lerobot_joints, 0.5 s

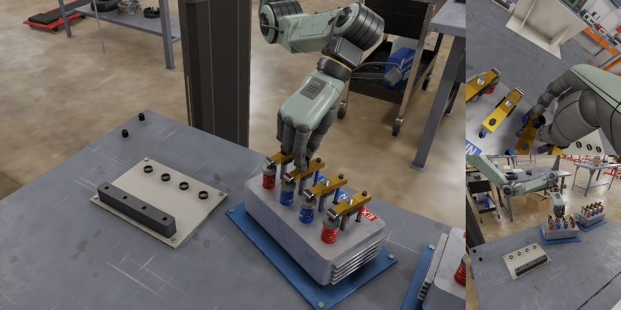R joints 11 37 76 -36 -96 60, 714 -247 199, 1 -3 -100, 16 -99 3, 7, tips 10 38 150, 31 74 150, 9 54 84, -13 51 74. Torso joints 758. Base. Camera 1205 -687 703, -69 39 -61, 50 87 -1
{"j1.pos": 11.5, "j2.pos": 37.5, "j3.pos": 76.0, "j4.pos": -36.3, "j5.pos": -96.1, "j6.pos": 59.5, "grip.pos": 6, "thumb_x.pos": 9.9, "thumb_y.pos": 38.3, "thumb_z.pos": 149.9, "index_x.pos": 30.6, "index_y.pos": 73.8, "index_z.pos": 149.9, "middle_x.pos": 8.5, "middle_y.pos": 54.0, "middle_z.pos": 84.0, "ring_x.pos": -13.5, "ring_y.pos": 50.9, "ring_z.pos": 73.8, "t1.pos": 757.9, "forward.pos": 0.0, "left.pos": 0.0, "turn_left.pos": 0.0}

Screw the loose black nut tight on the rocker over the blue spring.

{"j1.pos": 11.5, "j2.pos": 37.5, "j3.pos": 76.0, "j4.pos": -36.3, "j5.pos": -96.1, "j6.pos": 59.5, "grip.pos": 0, "thumb_x.pos": 15.1, "thumb_y.pos": 51.0, "thumb_z.pos": 149.0, "index_x.pos": 30.4, "index_y.pos": 60.1, "index_z.pos": 147.8, "middle_x.pos": 8.5, "middle_y.pos": 54.0, "middle_z.pos": 83.3, "ring_x.pos": -13.5, "ring_y.pos": 50.9, "ring_z.pos": 73.1, "t1.pos": 757.9, "forward.pos": 0.0, "left.pos": 0.0, "turn_left.pos": 0.0}
